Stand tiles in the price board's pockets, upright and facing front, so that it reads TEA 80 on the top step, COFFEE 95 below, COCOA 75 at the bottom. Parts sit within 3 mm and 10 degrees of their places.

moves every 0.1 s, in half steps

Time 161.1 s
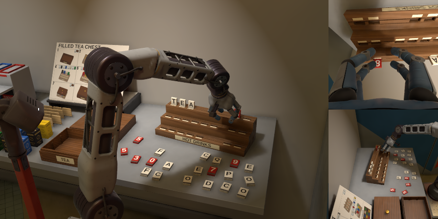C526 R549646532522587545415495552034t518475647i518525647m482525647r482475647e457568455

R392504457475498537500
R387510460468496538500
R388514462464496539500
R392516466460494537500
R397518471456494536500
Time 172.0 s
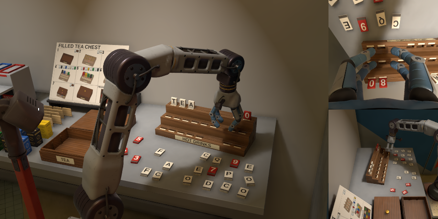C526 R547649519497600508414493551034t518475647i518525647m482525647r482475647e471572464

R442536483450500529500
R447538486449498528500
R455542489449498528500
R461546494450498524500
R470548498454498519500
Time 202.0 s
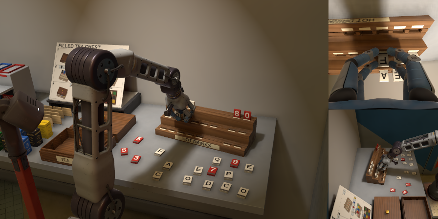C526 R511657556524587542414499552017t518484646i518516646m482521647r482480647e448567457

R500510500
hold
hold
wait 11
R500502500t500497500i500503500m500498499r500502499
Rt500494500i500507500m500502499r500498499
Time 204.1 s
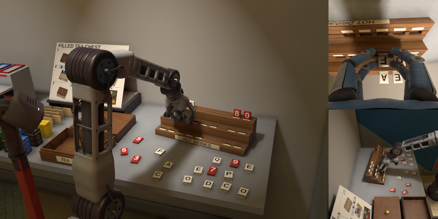C526 R511658555524587542414499552034t518475647i518525647m482525647r482475647e448567457

R486484477499500502500
R478480466494500504500
R466478453481500514500
R457482444468498523500
R458488447459498528500r500501500
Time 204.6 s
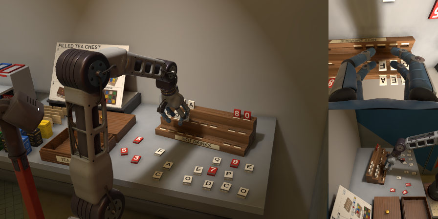C526 R502653543513595527414497551034t518475647i518525647m482525647r482474647e444566451

R460498452454500530500
R464506458450500530500
R468510464450498530500
R472514470450498530500
R476518474450498530500
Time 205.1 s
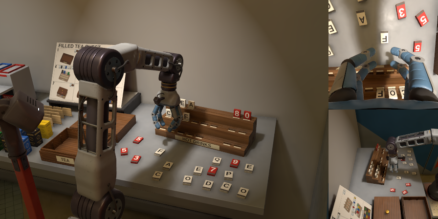C526 R492655531486598483415497552034t518475647i518525647m482525647r482475647e451568463

R479522478450498530500
R482526481449498528500
R484532487449498528500
R487536490450498529500
R490536493457500525500
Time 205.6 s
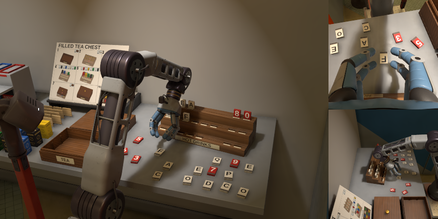C526 R487662526464573442414499551034t518475647i518525647m482525647r482475647e464578486

R493534497463500519500
R496534498474498515500
R498532499483500510500
R500518500
R500506500497500501500
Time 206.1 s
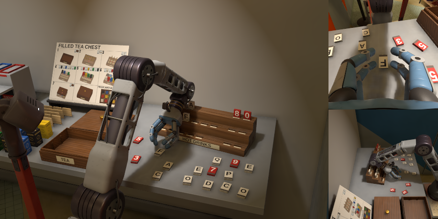C526 R486668525458558430414500552034t518475647i518525647m482525647r482475647e471586498

hold
hold
R501514498
R501528498501498498500
R502526501
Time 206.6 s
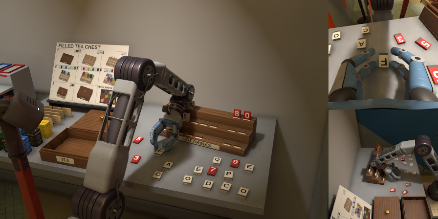C526 R486672525459558430414500551034t518475647i518525647m482525647r482475647e471587499

R500514500
R500508500
hold
hold
R500500500499500502500t500502500i500498500m500498500r500503500
Rt500506500i500494500m500494500r500506500
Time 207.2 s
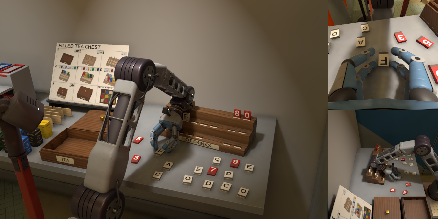C526 R486673525459558430414500551033t518475647i518525647m482525647r482476647e471588500

Rm500491500
Rt500505500i500494500m500495500r500506500
Rt500505500i500494500m500499500r500501500
Rt500502499i500497499m500496498r500504498
Rt500501499i500498499m500494498r500505498
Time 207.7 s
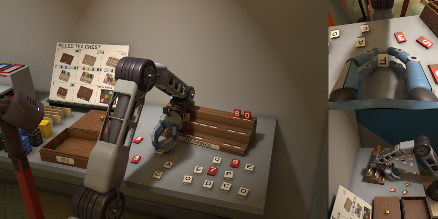C526 R486673525459558429414500551017t518484647i518516647m482520647r482479647e472588500

R500498500
R502482501506500496500m500495499
R504464502514502493500
R508452501525502487500
R512450503535502485500
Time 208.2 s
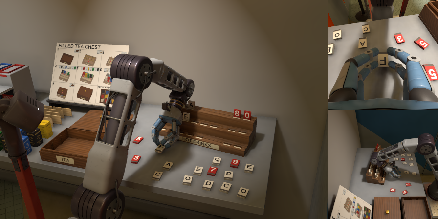C526 R487667525461567436414499551017t518483646i518516646m482520647r482479647e468583493

R515450506543504482500
R520456509546504479500
R524458510549502478500
R527462514549504478500
R530466517548504475500
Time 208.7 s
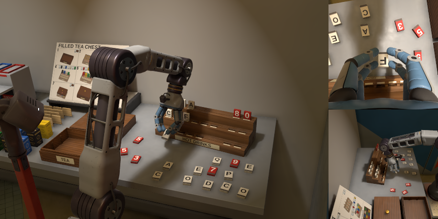C526 R493656529475593473415493552017t518483646i518516646m482520647r482479647e458571472

R533470519546502474500
R534472521547502472500
R537476525547502472500
R542480529546502470500
R545486533544504469500
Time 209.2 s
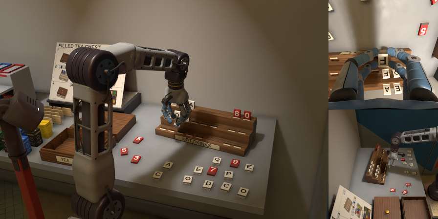C526 R504649537500599516414492551017t518483646i518516646m482520647r482479647e447567455

R550492535545504467500
R552498540543502466500
R549510539535502469500
R543522536526502474500
R530530526516502483500
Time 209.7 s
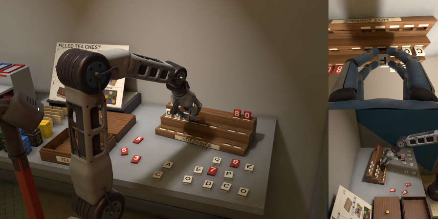C526 R518650548527584548414498551017t518483646i518516646m482520647r482479647e444566450

R516532518
R507522509501500498500
hold
hold
hold
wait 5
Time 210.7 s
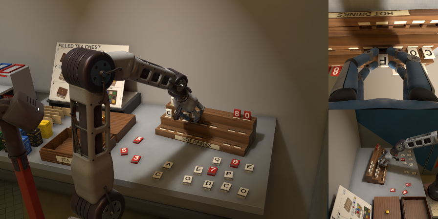C526 R520654551529581550414500551017t518483646i518516646m482520647r482479647e446566453

R500506500498500499500
R500512500
R500514500
R500514500
R500516500
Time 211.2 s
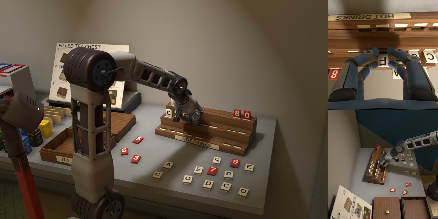C526 R520657551530582549414500551017t518483646i518516646m482520647r482479647e447566454

R500516500
hold
R500502500
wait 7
R500502500t500499500i500501500m500496499r500504499
Rt500496500i500504500m500500499r500501499
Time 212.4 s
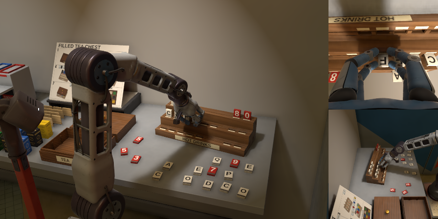C526 R520659551530582549414500551018t518483646i518516646m482520647r482479647e448567455

Rt500493501i500508501m500504500r500497500
Rt500493501i500508501m500505500r500496500
Rm500505500r500496500
Rm500503500
R496496494m500501500
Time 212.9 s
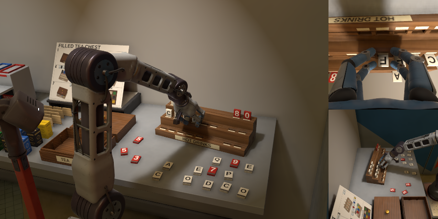C526 R520659551530582549414500551033t518475647i518524647m482525647r482475647e448567455

R493492486498500499500i500501500
R490484474
R489480460494500499500
R491478435481496505500
R494482414466490509500
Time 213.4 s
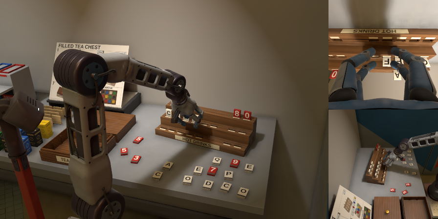C526 R518655538527587542413504549034t518475647i518525647m482525647r482475647e443566448

R497486407453490512500
R501494411447492516500
R505500417446492518500
R506504426446494520500
R506508435446496520500
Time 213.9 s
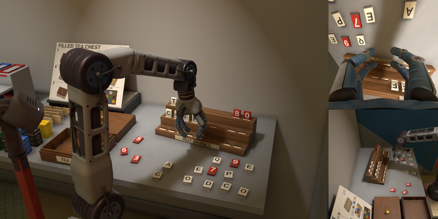C526 R518654515511599498408511538034t518475647i518525647m482525647r482475647e446566450

R506512441445496522500
R508514447445498522500
R507518453447498523500
R507520459447500523500
R509524465447500523500
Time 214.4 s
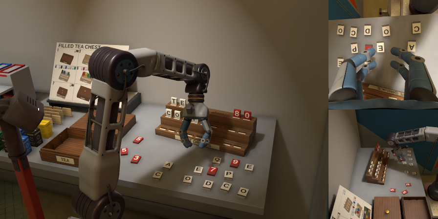C526 R519658500492587451406509532034t518475647i518525647m482525647r482475647e460570466

R509530469448500525500
R507532473449500526500
R507532479456500522500
R506532487462500518500
R503532493474500515500
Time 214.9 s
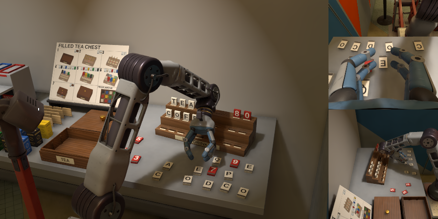C526 R520666493477557421405502530034t518475647i518525647m482525647r482475647e477581483

R503530497484500511500
R501518498
R500508500497500501500
hold
R500500500
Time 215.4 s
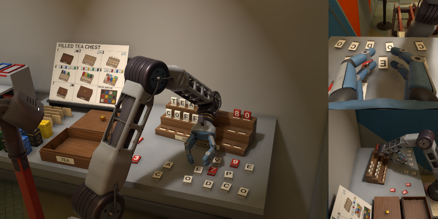C526 R521669493475552419405500530034t518475647i518525647m482525647r482475647e481585488

hold
hold
R500514500
R500528500
R500526500
R500514500
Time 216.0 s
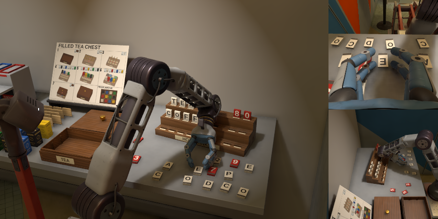C526 R521673493475552419405500530034t518475647i518525647m482525647r482475647e482586489

R500506500
hold
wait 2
Rt500502500i500498500m500498500r500502500
R502500501497500501500t500506500i500494500m500494500r500505500
Rm500491500r500509500
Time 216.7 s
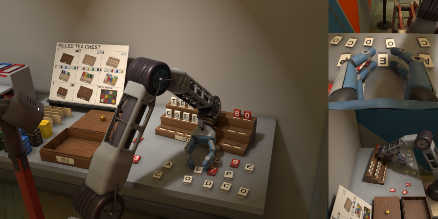C526 R521673493475552418405500530030t518477647i518523647m482523647r482476647e483586489

Rt500505500i500494500m500494500r500505500
Rt500505500i500494500m500499500r500501500
Rt500502499i500497499m500496498r500504499
Rt500501499i500498498m500494498r500505498
R500498500501500498500
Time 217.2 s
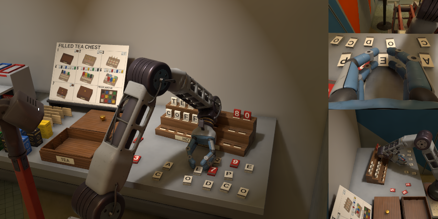C526 R521673493475551418405500530017t518484646i518516646m482520647r482479647e483587490

R499482502506500496500
R498464504513500490500
R498452510524500484500i500500501
R500450515534500482500
R501450522542500479500
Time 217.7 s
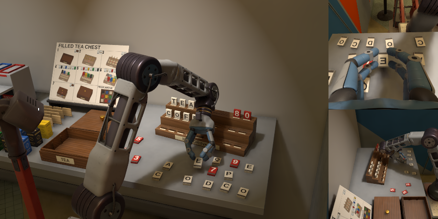C526 R521665495481567428405505530017t518483646i518516646m482520647r482479647e474579481

R503454528546500479500
R504456532549500478500
R506462537551502478500
R505466544551502478500
R506470546550502480500
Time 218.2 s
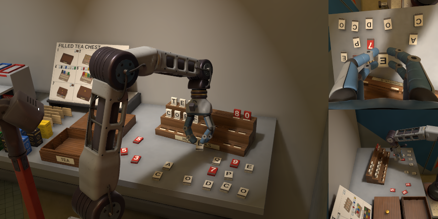C526 R522654506497594466407509535017t518483646i518516646m482520647r482479647e459570464

R507472553550502480500
R509476559550502480500
R510480563552502481500
R512484568552504481500
R515490576552508481500
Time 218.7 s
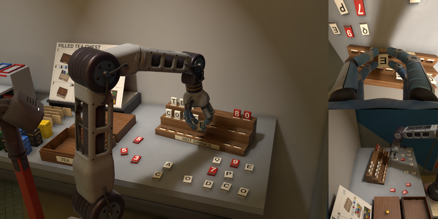C526 R525648524515598513409508541017t518483646i518516646m482520647r482479647e449567453

R515498581551510483500
R514512578545510487500
R514524569536508492500
R509532550523506497500
R505530528511504500500
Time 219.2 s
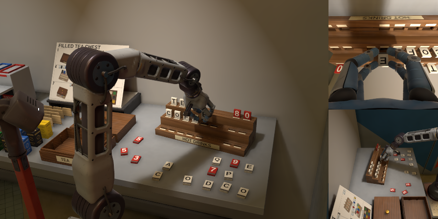C526 R529651544526586544414501551017t518483646i518516646m482520647r482479647e449567454

R503520512
hold
hold
hold
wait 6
R499506502498500499500
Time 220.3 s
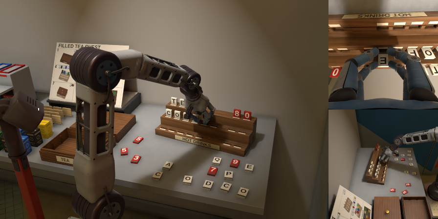C526 R530654545526585545414500551017t518483646i518516646m482520647r482479647e451567455

R497512501496500498500
R498514499
R500512500
R500514500
R500516500
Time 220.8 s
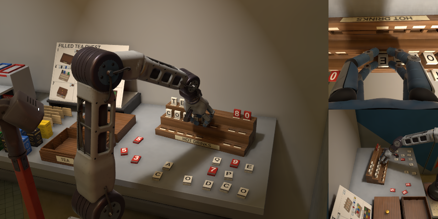C526 R529658545527586544414501551017t518483646i518516646m482520647r482479647e451567456

R500510500
hold
hold
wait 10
R500502500m500495499
Rt500498500i500502500m500498499r500502499
